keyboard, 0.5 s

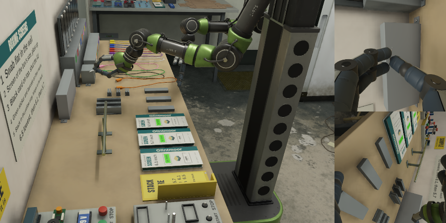R 75 552 1299, -23 47 -85, -12 -88 -46, 126, tips 0 -75 146, 12 75 146, -12 74 147. L -267 524 1248, -92 35 16, 35 93 -7, 0, tips 0 7 145, 12 -7 147, -12 -8 147. Base. Camera 1463, 2 50 87, 100 -5 0

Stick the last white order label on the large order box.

R> a1 r1 s14 k1 q1 L> d88 f14 s51 k5 e19 l6
